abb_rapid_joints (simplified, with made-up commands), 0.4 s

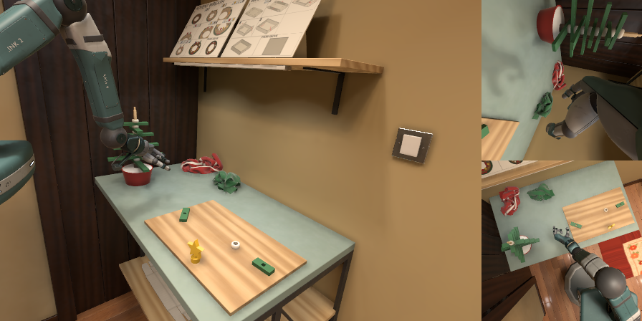R joints -38 40 129 -50 -66, 503 319 179, 80 -7 -60, 9 100 0, 41, tips 15 14 124, 15 97 126, 7 44 74. Torso joints 756. Base. Camera 413 -659 520, 35 88 -30, 93 -35 8
MoveAbsJ [-38.3,39.9,128.7,-50.2,-65.9], v10, fine, tool0;
g_MoveTo 41.3;
Set_thumb [15.2,14.1,123.9];
Set_index [15.2,97.0,125.9];
Set_middle [6.6,43.7,73.8];
Set_torso [755.5];
Set_base [0.0,0.0,0.0];

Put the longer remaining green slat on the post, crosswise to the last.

g_MoveTo 34.8;
Set_thumb [15.2,17.6,124.2];
Set_index [15.3,88.8,125.2];
Set_middle [6.6,43.8,73.9];
Set_base [0.0,0.1,0.0];
